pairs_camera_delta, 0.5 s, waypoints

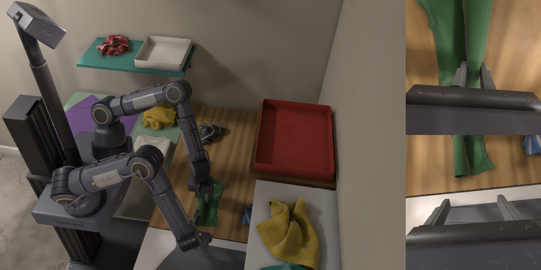R -18 396 1491, 14 19 97, 98 14 -17, 90. L 0 286 1685, 5 72 69, -97 -12 20, 23. Base. Camera 2154, -2 -71 -70

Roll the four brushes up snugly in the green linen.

L: position x=-2 y=-9 z=-9 rotation rx=+0.4 ry=-0.9 rz=+0.9 grip=-3 | base forward=+0 left=+0 turn_left=+0.0
